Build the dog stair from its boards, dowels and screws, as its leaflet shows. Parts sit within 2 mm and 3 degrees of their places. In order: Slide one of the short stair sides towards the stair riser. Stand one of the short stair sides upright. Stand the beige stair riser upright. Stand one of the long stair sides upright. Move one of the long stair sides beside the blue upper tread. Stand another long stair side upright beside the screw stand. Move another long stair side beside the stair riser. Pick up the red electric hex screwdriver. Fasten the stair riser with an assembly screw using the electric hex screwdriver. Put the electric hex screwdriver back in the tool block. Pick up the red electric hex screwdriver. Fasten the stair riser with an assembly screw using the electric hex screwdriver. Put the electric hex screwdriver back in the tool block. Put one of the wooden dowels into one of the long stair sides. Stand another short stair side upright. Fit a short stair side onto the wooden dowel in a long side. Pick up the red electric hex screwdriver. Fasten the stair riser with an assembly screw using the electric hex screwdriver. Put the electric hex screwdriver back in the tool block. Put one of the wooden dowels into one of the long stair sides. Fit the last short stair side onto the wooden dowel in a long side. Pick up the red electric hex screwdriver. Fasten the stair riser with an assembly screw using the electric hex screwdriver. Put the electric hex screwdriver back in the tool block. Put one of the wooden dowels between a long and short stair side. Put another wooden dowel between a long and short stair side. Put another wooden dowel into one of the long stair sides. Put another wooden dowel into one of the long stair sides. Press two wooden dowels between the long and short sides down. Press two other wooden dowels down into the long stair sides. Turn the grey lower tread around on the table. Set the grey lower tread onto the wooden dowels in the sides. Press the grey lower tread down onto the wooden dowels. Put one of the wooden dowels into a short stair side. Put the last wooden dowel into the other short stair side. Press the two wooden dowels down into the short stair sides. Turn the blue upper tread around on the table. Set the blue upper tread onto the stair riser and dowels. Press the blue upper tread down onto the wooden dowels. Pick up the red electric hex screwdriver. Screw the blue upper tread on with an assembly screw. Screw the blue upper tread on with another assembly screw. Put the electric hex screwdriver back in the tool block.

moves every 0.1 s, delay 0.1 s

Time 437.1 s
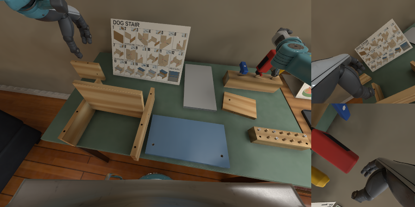C556 R652573382594512532468494595058t515510625i521583626m504583625e626554274 L449555341501600501498501400058t515490624i521417625m504417625e392545286

B469497481
B455496472
B448495467
B447495467
B453496471
